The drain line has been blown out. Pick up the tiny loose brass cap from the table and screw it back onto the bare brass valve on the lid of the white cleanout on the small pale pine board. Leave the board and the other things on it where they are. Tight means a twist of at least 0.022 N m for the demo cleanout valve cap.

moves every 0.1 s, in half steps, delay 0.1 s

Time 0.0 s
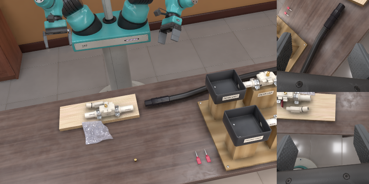C548 R391704505511571430407482468094 L515718517475558422444557560094

hold
L498502492498506496500
L492504480496516488500
L488508466492526480500
L481510454488534474496
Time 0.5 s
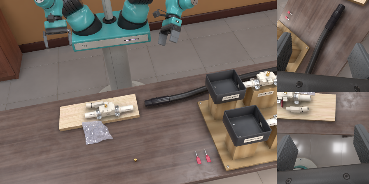C548 R391704505510571430407482468094 L514718514472558423453562563094

L479512446486540468500
L479512444486544466496
L479512444485544464500
L479514444484542464500
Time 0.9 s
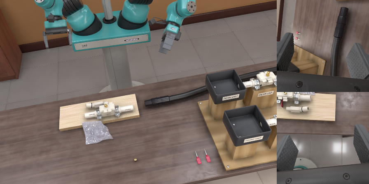C548 R391704505510571430407482468094 L510721503463558427489575565088

L479514444484542464500
L479514444484542466497
L479514444482542466500
L481516446481540464500
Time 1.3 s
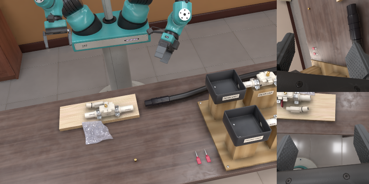C548 R391704505510571430407482468094 L506724491456560433529580552085

L481514446482540464500
L481514446481542464496
L481516446481542464500
L481516446479540464500
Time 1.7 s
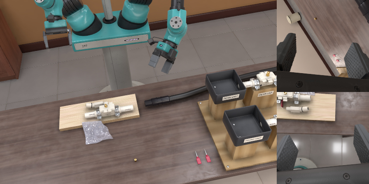C548 R391704505510571430407482468094 L502727479453564439563573527081

L483516448480538464500
L481516448481540464497
L483516448482540464500
L483518448479540464500
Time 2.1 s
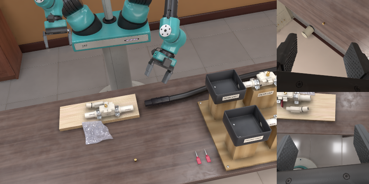C548 R391704505510571430407482468094 L498731468452568445584554495078

L483518448480540464500
L483518450481540462497
L485518450481540462500
L483518450481540464500
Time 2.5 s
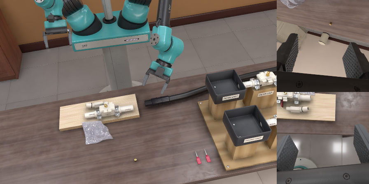C548 R391704505510571430407482468094 L495735457456574449589527462075

L483520452481540464500
L483520452481540462496
L485520452481540462500
L485520450481540462500
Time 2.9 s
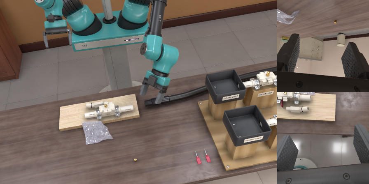C548 R391704505510571430407482468094 L491739446462579451576497435071

L485520452483540462500
L485520454484538464496
L487520454483540464500
L487520456483540462500
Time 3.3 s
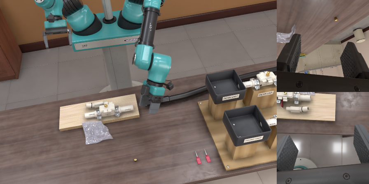C548 R391704505510571430407482468094 L489744436469582452548470418067

L487520454485540460500
L487520454485540462497
L487522456485540462500
L487522458485538462500
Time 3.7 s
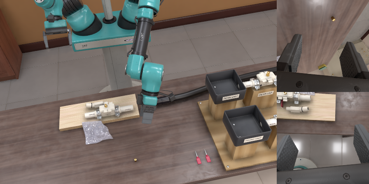C548 R391704505510571430407482468094 L486748426479585452509452413064

L487522456485538462500
L487522456485540460496
L489522458487540460500
L489522458487538460500
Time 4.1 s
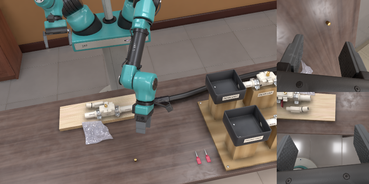C548 R391704505510571430407482468094 L483752417489585448469448421060

L489522458487538460500
L489522458487538458496
L491522460489538458500
L491522462489538458500
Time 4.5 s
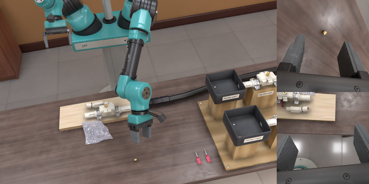C548 R391704505510571430407482468094 L481757408500582443433458439056

L489522462489538458500
L491522462489536458496
L492524464489534460500
L492522468489530464500
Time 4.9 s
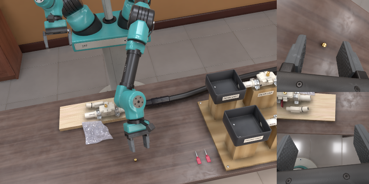C548 R391704505510571430407482468094 L479762400508577437409480464052

L492516472492524470500
L494512478494518476500
L496508486496512484500
L500502494
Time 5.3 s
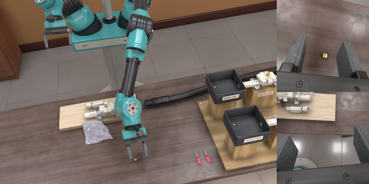C548 R391704505510571430407482468094 L478765395513572432402499480052

hold
hold
L500500500500500500496
L498502500
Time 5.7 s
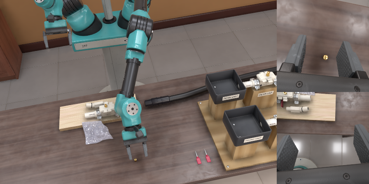C548 R391704505510571430407482468094 L478766394513571431402500481052

L494506502
L492508502500500502497
L492508500500500502494
L494508500500500500500
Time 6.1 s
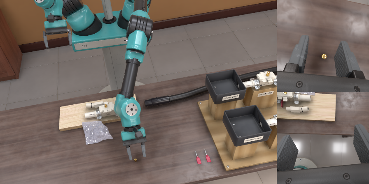C548 R391704505510571430407482468094 L477767394513571431402500481042

L494508502500500500497
L494508502
L494510500500500500497
L496510500
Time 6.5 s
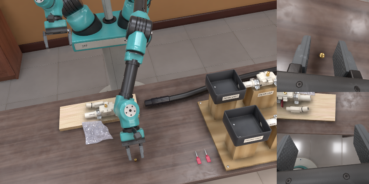C548 R391704505510571430407482468094 L476769395513571431402500481036

L496510502500500500497
L496510502
L496510500500500500497
L498512500
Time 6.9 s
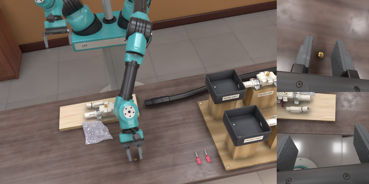C548 R391704505510571430407482468094 L475771395513571431402500481030

L498512500500500500497
L498510500
L498510500500500500497
L500510500
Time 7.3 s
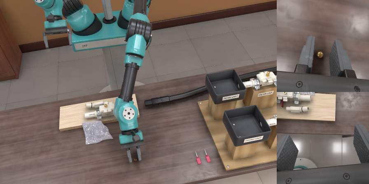C548 R391704505510571430407482468094 L474773395513571431402500481024

L500512500
L500510500
L500510500
L502510500
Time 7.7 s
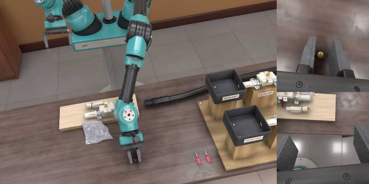C548 R391704505510571430407482468094 L474775395513571431402500481024

L500510500
L500510500
L500500500
hold
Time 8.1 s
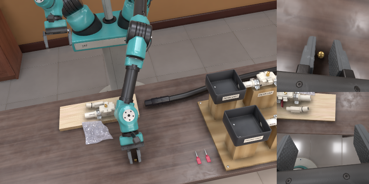C548 R391704505511571430407482468094 L474776395513571431402500481025

hold
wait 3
L500498498500500500496
L500496498500500500493
hold
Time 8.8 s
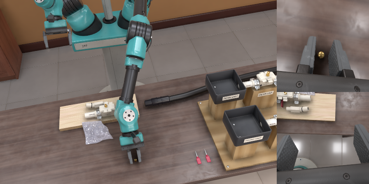C548 R391704505510571430407482468094 L474776395513571431402500481024

L500498500500500500493
hold
L500498500500500500497
hold
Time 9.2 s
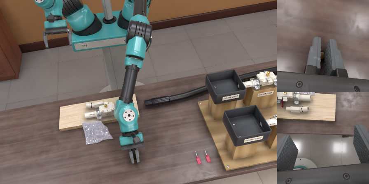C548 R391704505510571430407482468094 L474776395513571431402500481011

L500500500500500500497
L500500500500500500497
L500500500500500500497
L500500500500500500497
L500500500500500500497
L500496502500500500497
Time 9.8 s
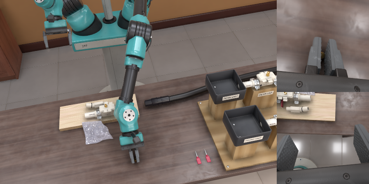C548 R391704505510571430407482468094 L474776395513571431402500481010

L498478506500500500497
L494454514500500500497
L490426522500500500497
L486412530500500500497
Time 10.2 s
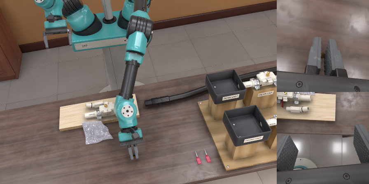C548 R391704505511571430407482468094 L473769397513571431402500481010

L483410540500500500497
L479418552500500500497
L471434568500502500497
L463452583502504500500
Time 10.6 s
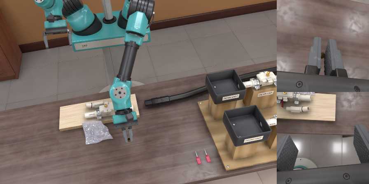C548 R391704505511571430407482468094 L469750406513571431402500481010

L461474591502506500500
L457488595502508500497
L457498597502508502500
L457502597502508502500
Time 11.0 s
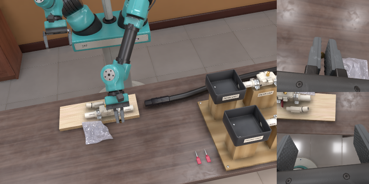C548 R391704505511571430407482468094 L460745426510571430401500486010

L459502597502508500497
L457502595502508500497
L457502595500506500497
L457504595500508500500
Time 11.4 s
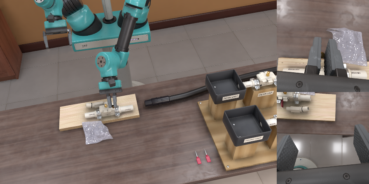C548 R391704505511571430407482468094 L451745446506571430400500491010

L461504585502508500497
L467506574502506500500
L473508564502504500500
L477510552
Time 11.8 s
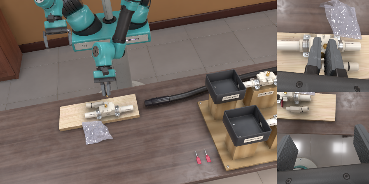C548 R391704505511571430407482468094 L443745464503571430400500496010

L484514534
L490518520
L496512508500500502500
hold
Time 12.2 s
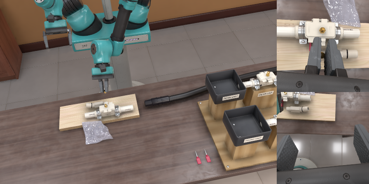C548 R391704505511571430407482468094 L439748470503571430400500496010

hold
hold
L500502488
L500504476
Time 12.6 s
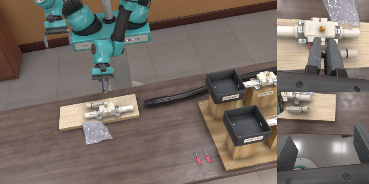C548 R391704505511571430407482468094 L439748470502571430400500497010

L502506466
L501506460
L501504460
L502504466
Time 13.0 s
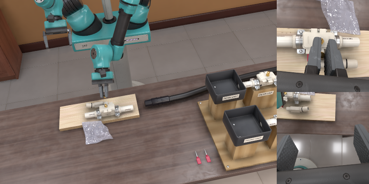C548 R391704505510571430407482468094 L440749462502571430400500496010

L500508474
L500512480
L500514488
L500512494
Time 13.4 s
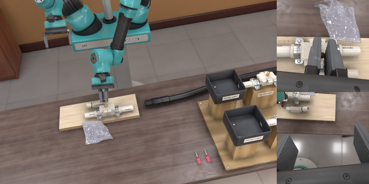C548 R391704505510571430407482468094 L440751457502571430400500496010

hold
L500502500
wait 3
L502502502
L502504502
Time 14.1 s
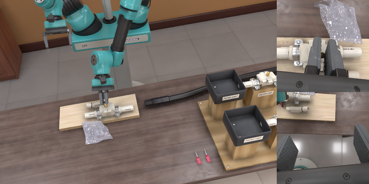C548 R391704505510571430407482468094 L440753457502571430400500496010

L500506500
L500506500
L500506500
L500508500
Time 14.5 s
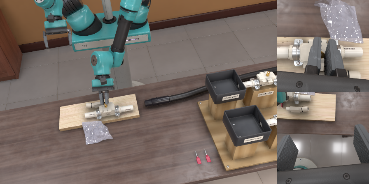C548 R391704505510571430407482468094 L440754457502571430400500496010

L500508500
L500506500
L500506500
L500508500
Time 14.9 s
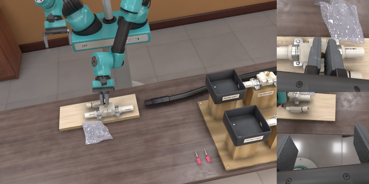C548 R391704505510571430407482468094 L440755457502571430400500496010

L500500500
hold
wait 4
L500500500500500500516
hold
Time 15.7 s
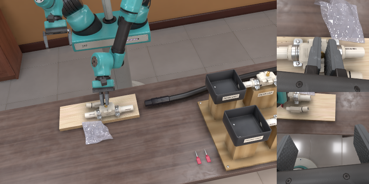C548 R391704505510571430407482468094 L440755457502571430400500496010

hold
hold
hold
hold
hold
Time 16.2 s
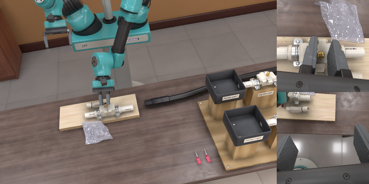C548 R391704505510571430407482468094 L440755457502571430400500496024

hold
L500500500504500498500
L502500500514500498500
L500498500524500500500
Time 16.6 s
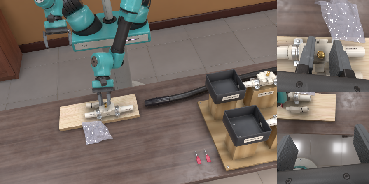C548 R391704505510571430407482468094 L440756457503573432400501496026

L500500502528500502500
L498500502530500502500
L500500502528500500500
L500500502526500500500
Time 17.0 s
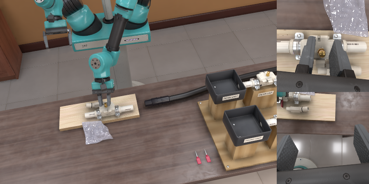C548 R391704505510571430407482468094 L440756457501586448400500497026

L502502504524498500500
L500502504524498500500
L500504504524500498500
L500506504526500498500
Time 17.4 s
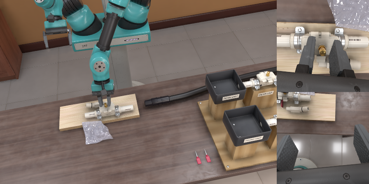C548 R391704505510571430407482468094 L440756458501594465400499496026

L500506504530500498500
L500506506534500500500
L500508508534500500500
L500506506532498500500
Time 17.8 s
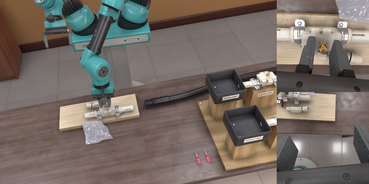C548 R391704505510571430407482468094 L440758459500599486400499497026

L500506504524476500500
L500502502512436502500
L500500500502406500500
L502500500500396500500
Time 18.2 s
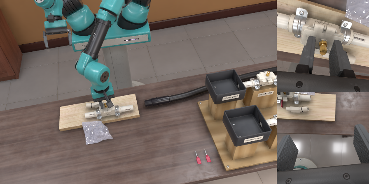C548 R391704505510571430407482468094 L440758460499600500406500466026

L500500500500396500500
L500500500500396500500
L500500500500396500500
L500500500500398500500
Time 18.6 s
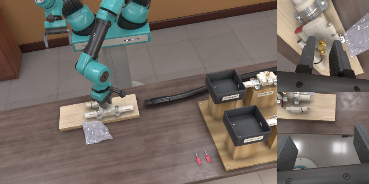C548 R391704505510571430407482468094 L440758460500600500457500410026

L500500500500396500500
L500500500500396500500
L500500500500396500500
L500500500500396500500
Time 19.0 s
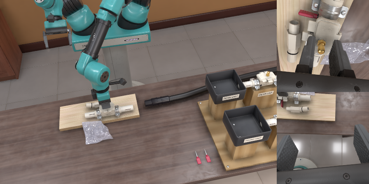C548 R391704505510571430407482468094 L440758460500600500533500406026

L500500500500402500500
L500500500500436500500
L500500500500474500500
hold
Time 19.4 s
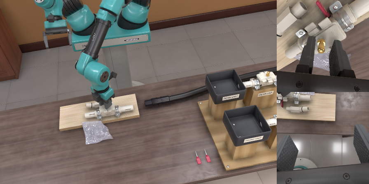C548 R391704505510571430407482468094 L440758460500600500579500439026

hold
L498500502500502500495
L498500504
L498500502500500500495
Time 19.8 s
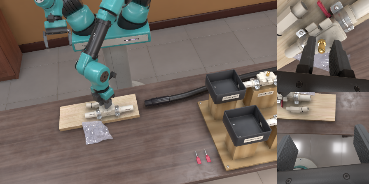C548 R391704505510571430407482468094 L440758460500600500580500439021

L500500500500500500495
hold
L500500500500500500495
hold
